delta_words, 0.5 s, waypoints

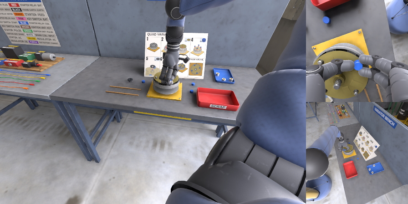R 91 389 653, -1 100 1, -55 0 -83, 8, tips 0 -17 158, 15 13 160, -15 14 160. Base. Head -43 39. Camera 483, 0 63 78, 100 0 0

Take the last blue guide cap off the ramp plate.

R up 12 tipaway 0 close 8t500508496i500492496m500491496 B500500500
